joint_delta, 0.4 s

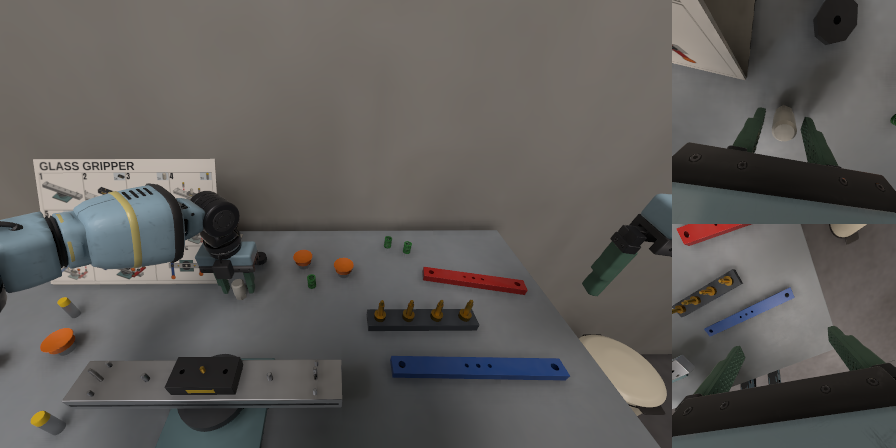R joints 145 74 -102 116 -75 102 -125, 402 -383 263, 0 1 -100, -21 -98 -1, 110. L joints 113 30 -108 72 95 -72 41, 601 225 32, 0 -1 -100, 2 -100 1, 48. Torso joints 429. Base. Camera 188 0 532, 79 0 -61, 0 -100 0

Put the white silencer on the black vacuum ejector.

L500499499500498499502453 B500500500
